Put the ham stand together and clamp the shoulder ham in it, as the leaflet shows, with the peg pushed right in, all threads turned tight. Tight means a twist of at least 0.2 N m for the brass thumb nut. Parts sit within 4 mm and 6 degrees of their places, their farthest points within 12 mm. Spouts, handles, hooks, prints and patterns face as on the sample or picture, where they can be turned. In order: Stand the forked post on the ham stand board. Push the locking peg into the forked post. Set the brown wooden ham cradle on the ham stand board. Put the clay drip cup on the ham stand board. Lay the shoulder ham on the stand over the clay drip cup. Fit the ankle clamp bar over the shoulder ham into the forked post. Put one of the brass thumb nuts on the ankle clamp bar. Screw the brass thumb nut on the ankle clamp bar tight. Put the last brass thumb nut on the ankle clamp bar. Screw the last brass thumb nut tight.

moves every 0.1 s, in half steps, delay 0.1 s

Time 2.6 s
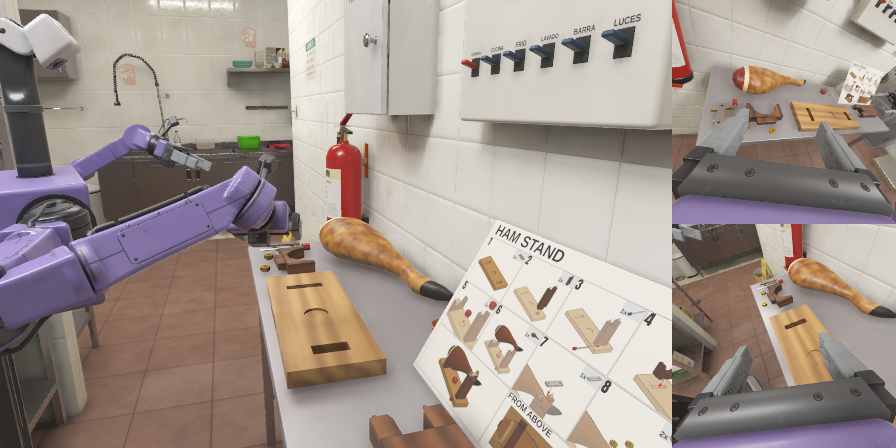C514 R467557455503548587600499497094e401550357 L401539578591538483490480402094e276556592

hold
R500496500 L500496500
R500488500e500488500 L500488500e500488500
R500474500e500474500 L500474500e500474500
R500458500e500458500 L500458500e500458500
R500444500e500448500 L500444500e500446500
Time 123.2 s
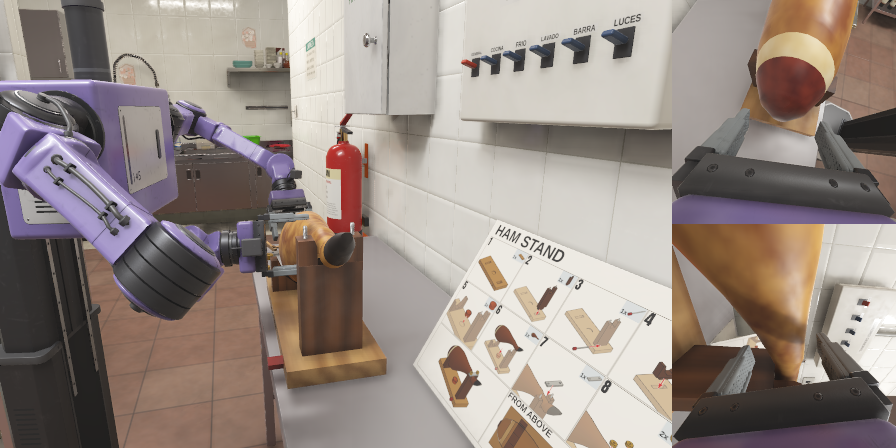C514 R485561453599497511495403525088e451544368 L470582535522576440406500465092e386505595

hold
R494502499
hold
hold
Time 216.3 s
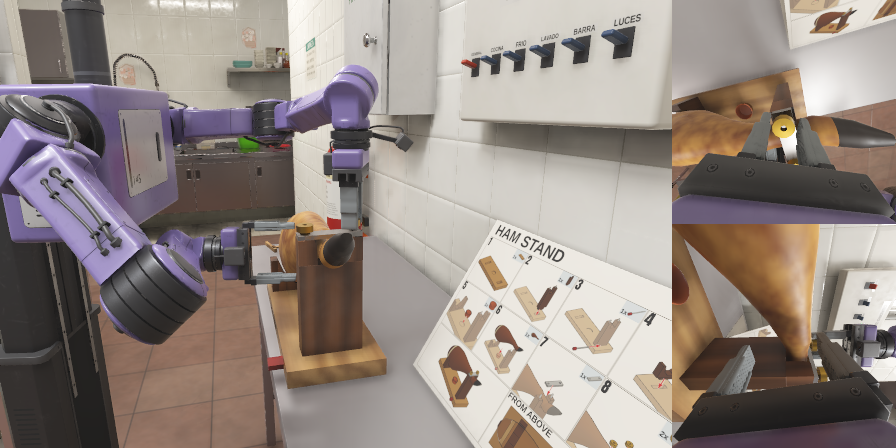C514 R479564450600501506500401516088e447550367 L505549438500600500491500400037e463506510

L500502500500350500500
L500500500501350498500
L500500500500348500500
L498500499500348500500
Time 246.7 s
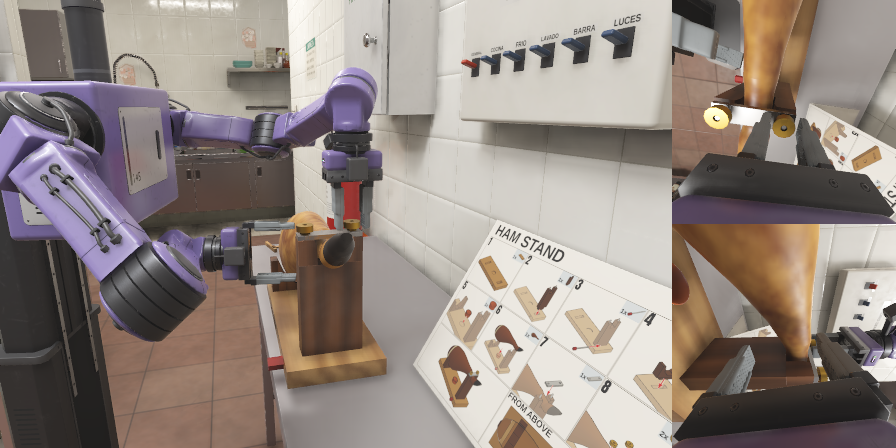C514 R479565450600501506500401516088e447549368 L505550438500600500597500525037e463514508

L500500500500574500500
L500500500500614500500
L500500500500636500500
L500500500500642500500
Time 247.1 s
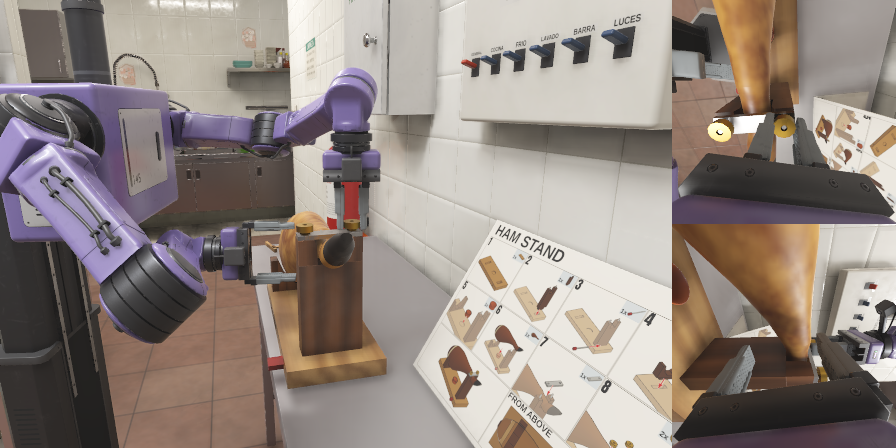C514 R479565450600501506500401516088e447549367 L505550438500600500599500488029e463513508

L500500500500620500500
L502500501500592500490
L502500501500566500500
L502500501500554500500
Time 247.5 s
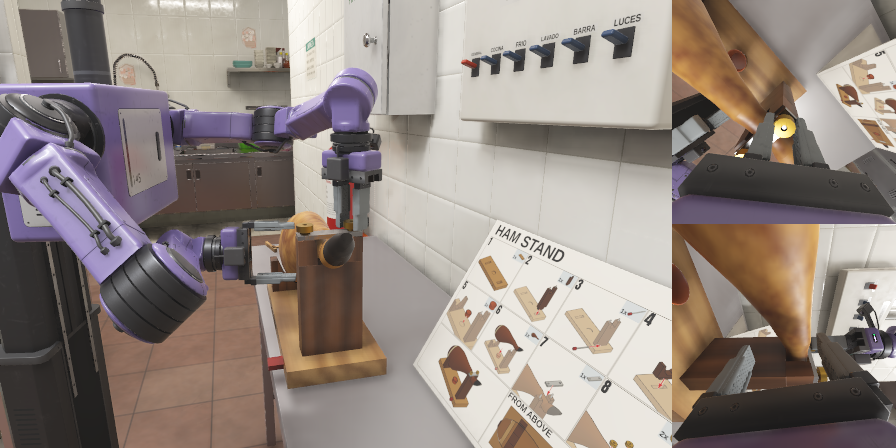C514 R479564450600501506500401516088e447549367 L505550438500600500573500431029e463510509

L502500501500550500500
L502500501500550500500
L502500501500550500500
L503500499500550500500
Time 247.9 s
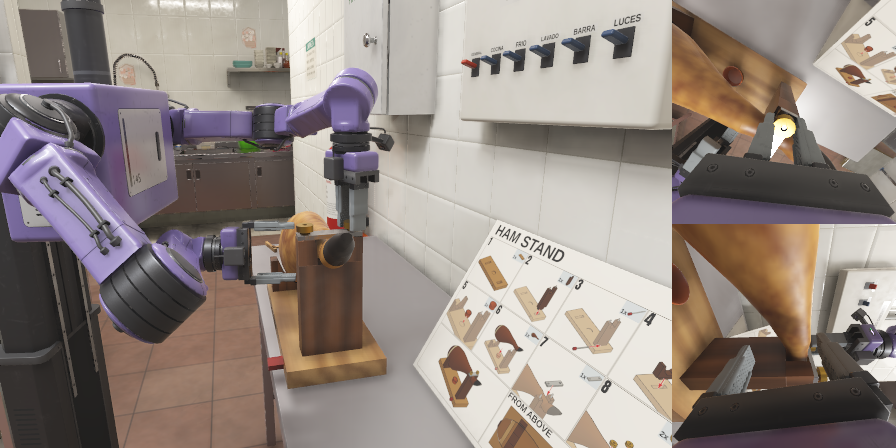C514 R479564450600501506500401516088e447549367 L505550438500600500551500414029e463508509

L503500499500550500500
L503500499500550500500
L503500499500550500500
L503500499500554500500
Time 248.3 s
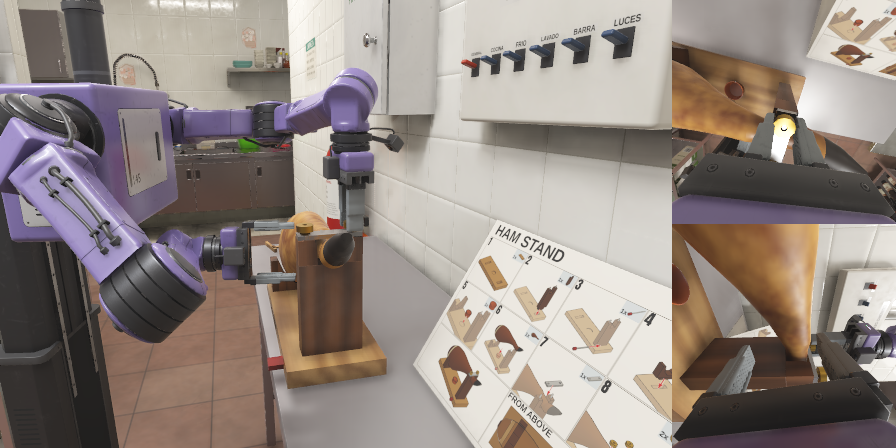C514 R479564450600501506500401516088e447549367 L505550438500600500525500403029e463507510

L503500499500580500500
L503500499500610500500
L503500499500634500500e500486500
L503500499500644500500
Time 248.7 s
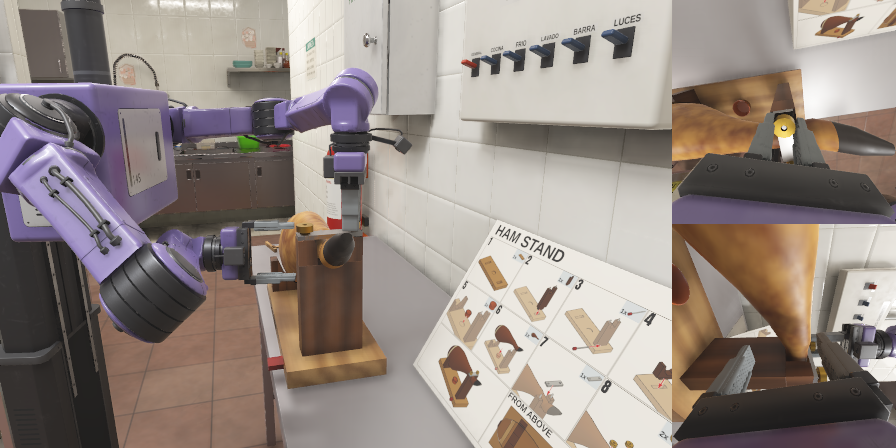C514 R479564450600501506500401516088e447549367 L505550438500600500480500402029e463505510

L501500498500648500500
L501500498500650500500
L501498498500652500500
L501498498500648500500
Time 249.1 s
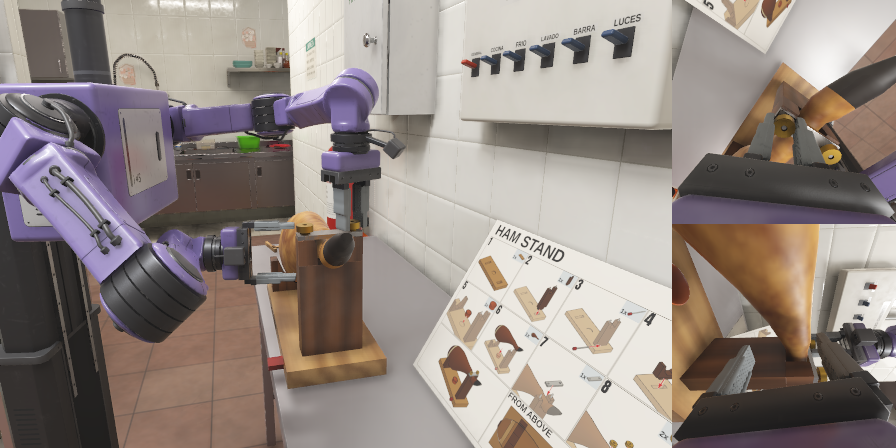C514 R479565450600501506500401516088e447549367 L505550438500600500416500446029e463502510

L501498498500628500500
L501498498500598500500
L501498498500544500500
L501498498501494498510
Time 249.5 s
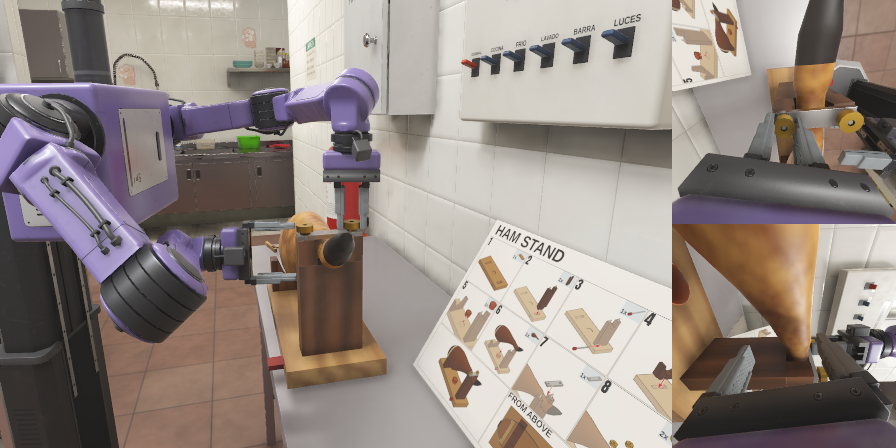C514 R479565450600501506500401516088e447549368 L505550438500600500400500508029e463499510

L500500500500494500508
hold
hold
hold
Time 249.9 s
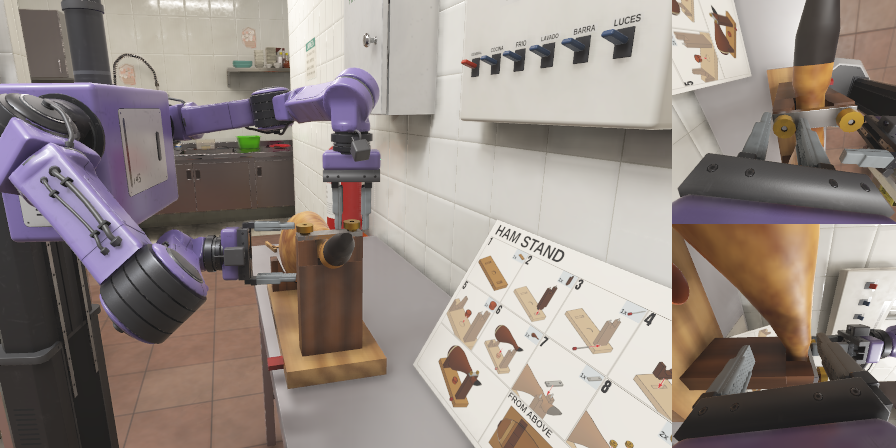C514 R479565450600501506500401516088e447549367 L505550438500600500400500507037e463499510

hold
L500500500500500500483
hold
hold
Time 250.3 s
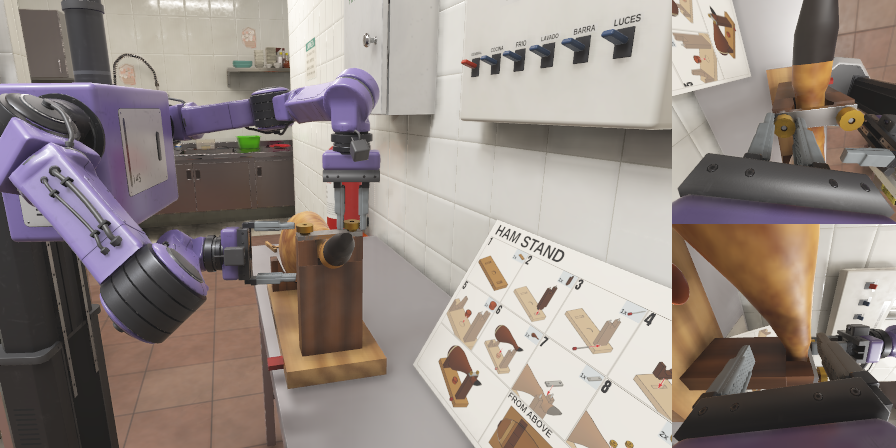C514 R479565450600501506500401516088e447549367 L505550438500600500400500508029e463499510

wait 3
L500500500500504500500
L500500500500514500500
L500500500500526500500
L500500500500500500500
hold
hold
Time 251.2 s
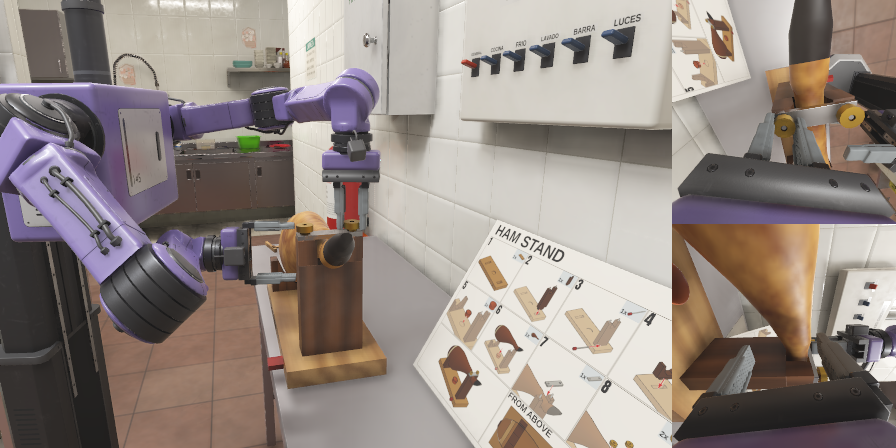C514 R479565450600501506500401516088e447549367 L505550438500600500401500514029e463499510

hold
hold
L500500500500496500515
hold
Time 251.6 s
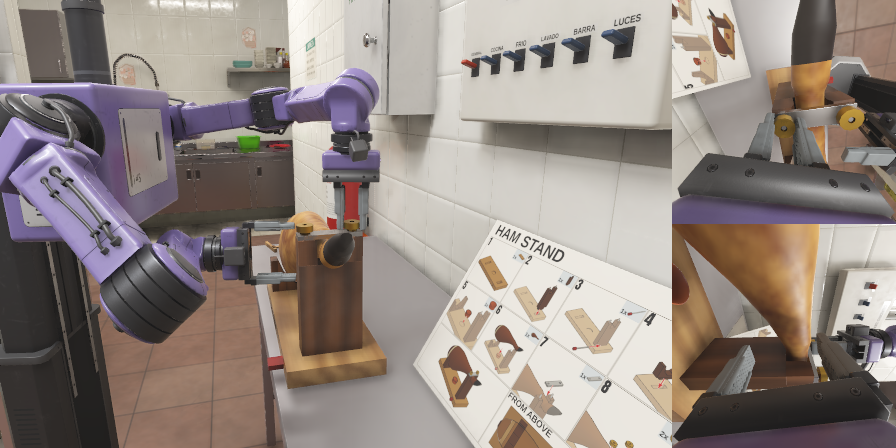C514 R479565450600501506500401516088e447549367 L505550438500600500400500510028e463499510

hold
hold
R500492500 L500490500
R500482500 L499478502
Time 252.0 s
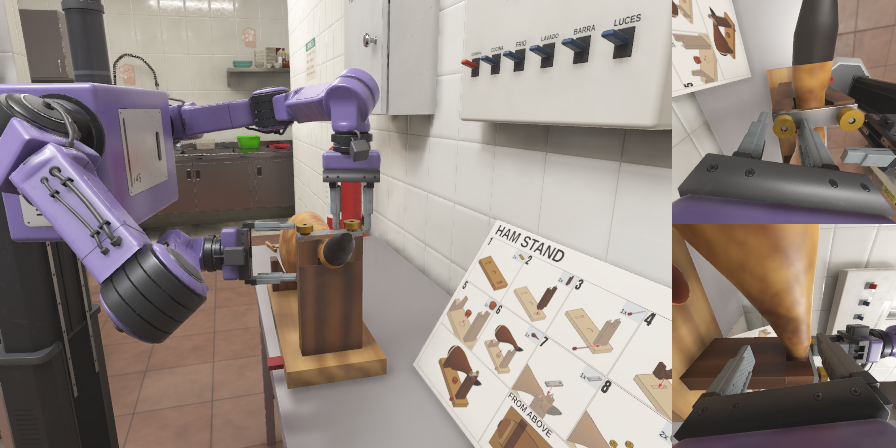C514 R479565450600501506500401516088e447549367 L505550438500600500400500508043e463499510

R500464500 L496462510498496499500
R500448500 L491448522497492498500
R500436500 L485442543494482494500
R499432502 L477442563493474493500
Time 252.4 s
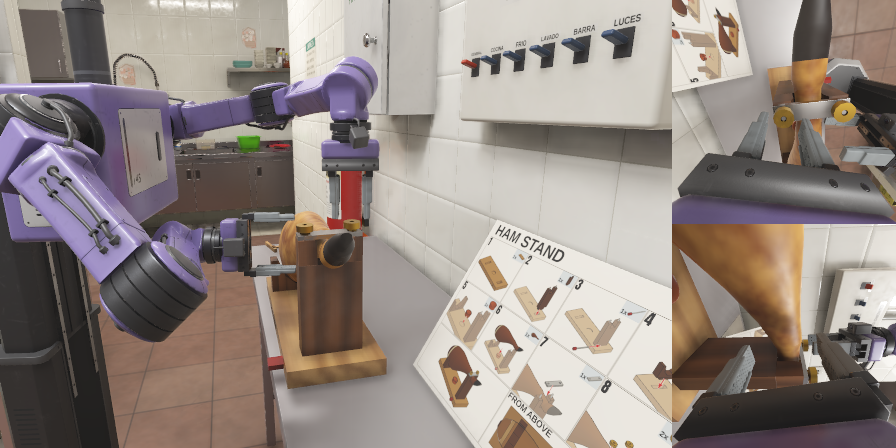C514 R479559450600501506500401516088e447548367 L505544440501600499400501506043e463497512

R499444502 L471448583489466491500
R499460502 L467452595488460490517
R499476502 L464458603489458488500
L464460603489458488500
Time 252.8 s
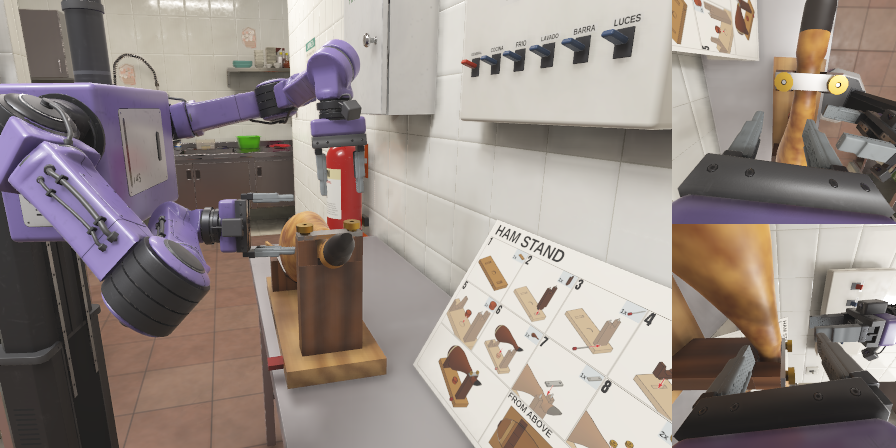C514 R479551450600501506500401516088e448547366 L501536452507600494401506488060e463494529

R500494500 L464464598490460489500e469510617
L469468587489464491500
L475478567493472493500
L483484546496480495500
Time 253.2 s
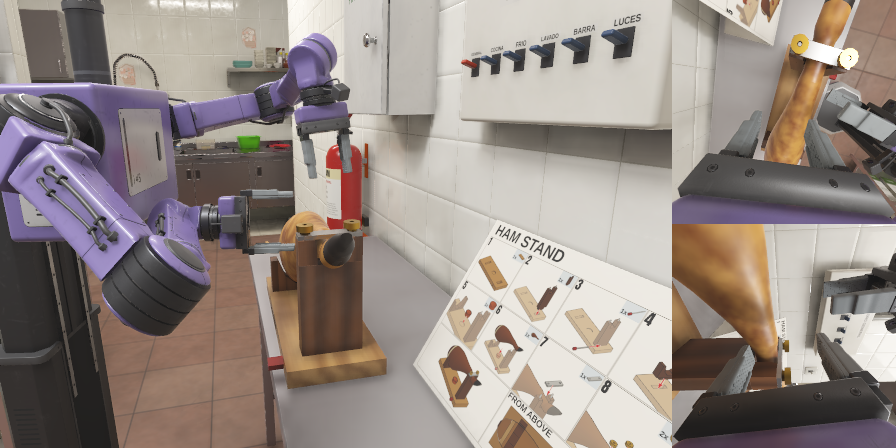C514 R479550450600501506500401516088e448547367 L496530467515598490406511467060e459495548

L490492527498488499500
hold
hold
hold
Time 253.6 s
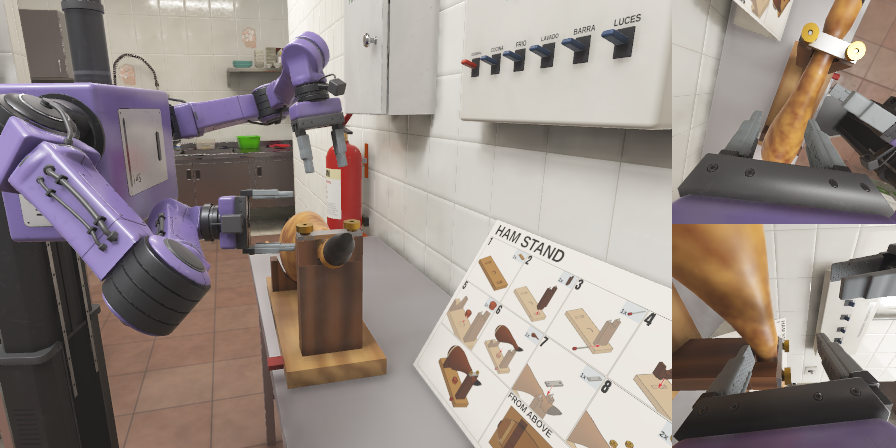C514 R479549450600501506500401516088e448547367 L494529472517598489409511460060e456495554

hold
L500498500
hold
hold
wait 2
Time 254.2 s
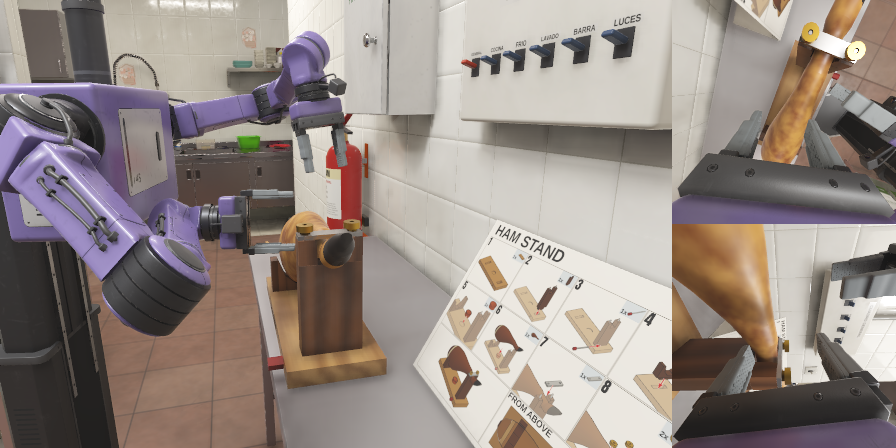C514 R479550450600501506500401516088e448547367 L494529472517598489409511460060e456495554

hold
hold
hold
hold
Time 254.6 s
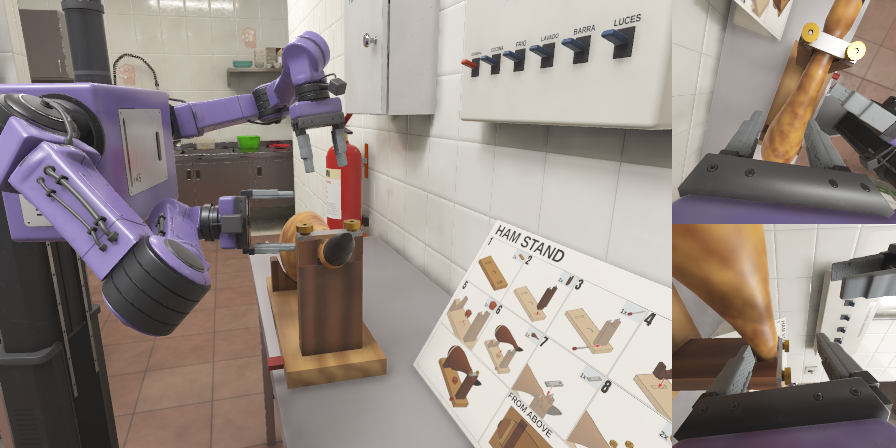C514 R479550450600501506500401516088e448547367 L494529472517598489409511460060e456495554

hold
hold
hold
hold
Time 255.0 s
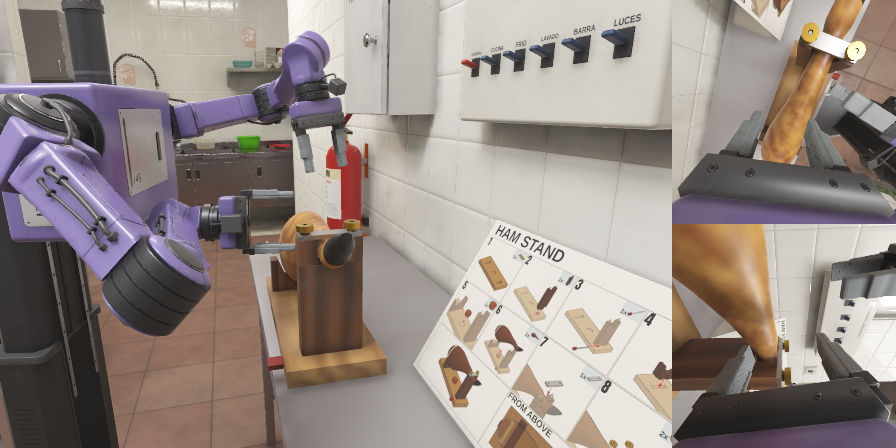C514 R479550450600501506500401516088e448547367 L494529472517598489409511460060e456495554

done
